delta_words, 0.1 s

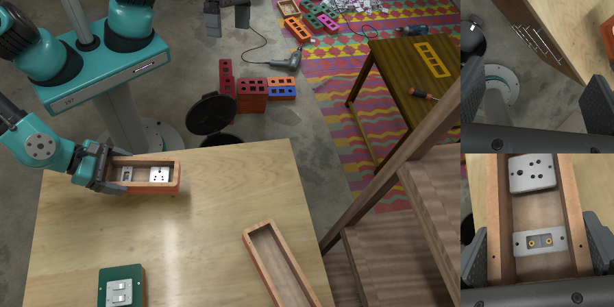R -243 726 376, 81 58 0, 0 -1 -100, 79. L 6 539 671, 5 88 -47, -64 -33 -70, 94. Camera 1707, 2 86 51, 100 -2 0

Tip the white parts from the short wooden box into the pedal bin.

R right 16 up 1 away 36 ccw 4 close 16 L right 0
